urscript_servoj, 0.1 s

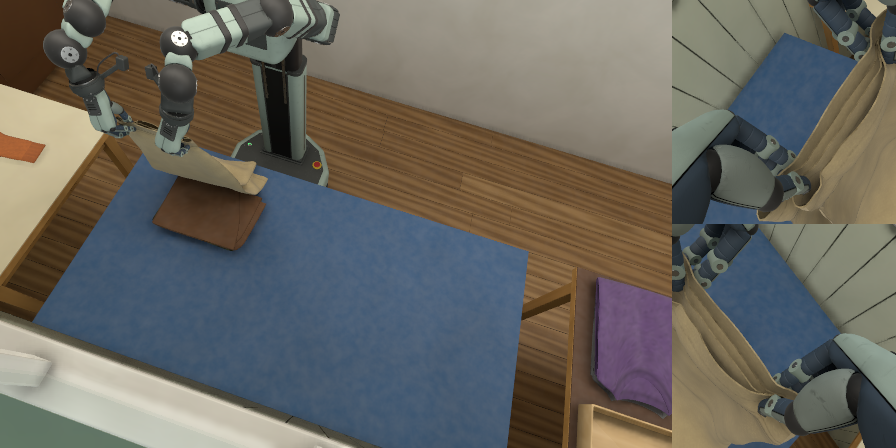R joints 134 6 46 54 59 -57 -41, 573 -91 395, -41 13 -90, 90 24 -38, 0, tips 13 31 104, 18 43 106, 4 43 106, -11 39 102. L joints 132 -3 44 48 56 -61 -36, 573 33 394, -41 -10 -90, -89 24 38, 0, tips 13 -30 105, 18 -42 105, 4 -42 106, -11 -39 102. Torso joints 772. Base. Camera 1014 499 1175, -42 -6 -91, -30 95 7
servoj([2.3318, 0.1114, 0.8006, 0.9496, 1.0271, -1.0012, -0.7139]) # right
rq_move(255) # right
set_thumb([0.013, 0.031, 0.104]) # right
set_index([0.018, 0.043, 0.106]) # right
set_middle([0.004, 0.043, 0.106]) # right
set_ring([-0.011, 0.039, 0.102]) # right
servoj([2.3111, -0.0532, 0.7706, 0.8448, 0.9821, -1.0611, -0.6210]) # left
rq_move(255) # left
set_thumb([0.013, -0.030, 0.105]) # left
set_index([0.018, -0.042, 0.105]) # left
set_middle([0.004, -0.042, 0.106]) # left
set_ring([-0.011, -0.039, 0.102]) # left
set_torso([0.772])
set_base([0.000, 0.000, 0.0000])

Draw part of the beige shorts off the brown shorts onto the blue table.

servoj([2.3845, 0.1627, 0.8577, 1.0401, 1.0512, -0.9467, -0.6959]) # right
set_thumb([0.018, 0.071, 0.080]) # right
set_index([0.015, 0.016, 0.091]) # right
set_middle([0.004, 0.029, 0.098]) # right
set_ring([-0.011, 0.038, 0.102]) # right
servoj([2.3703, -0.0123, 0.8254, 0.9325, 1.0182, -1.0086, -0.6143]) # left
set_thumb([0.019, -0.071, 0.079]) # left
set_index([0.015, -0.018, 0.091]) # left
set_middle([0.004, -0.028, 0.098]) # left
